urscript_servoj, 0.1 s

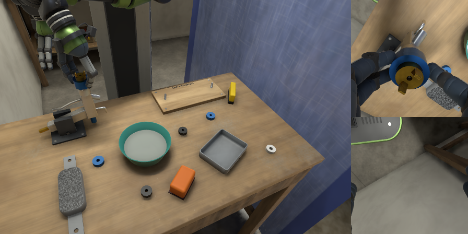R joints 0 -42 122 0 -110 0, 156 -221 106, 18 0 -98, 98 0 18, 126, tips 0 -75 146, 12 74 147, -12 74 147. L joints -50 7 95 -41 -109 -85, 395 -45 181, 0 0 -100, 55 83 0, 34, tips 0 27 144, 12 -24 146, -12 -24 146. Torso joints 816. Camera 923 180 563, -71 6 -70, 3 100 6
servoj([-0.0063, -0.7409, 2.1354, 0.0017, -1.9143, 0.0078]) # right
rq_move(0) # right
set_thumb([0.000, -0.075, 0.146]) # right
set_index([0.012, 0.074, 0.147]) # right
set_middle([-0.012, 0.074, 0.147]) # right
servoj([-0.8651, 0.1169, 1.6655, -0.7109, -1.9103, -1.4890]) # left
rq_move(186) # left
set_thumb([0.000, 0.027, 0.144]) # left
set_index([0.012, -0.024, 0.146]) # left
set_middle([-0.012, -0.024, 0.146]) # left
set_torso([0.816])

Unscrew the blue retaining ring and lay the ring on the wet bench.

servoj([-0.0082, -0.7412, 2.1358, 0.0028, -1.9144, 0.0098]) # right
servoj([-0.8612, 0.1339, 1.6533, -0.7106, -1.9614, -1.4451]) # left
rq_move(216) # left
set_thumb([0.000, -0.002, 0.132]) # left
set_index([0.012, -0.001, 0.137]) # left
set_middle([-0.012, 0.000, 0.137]) # left
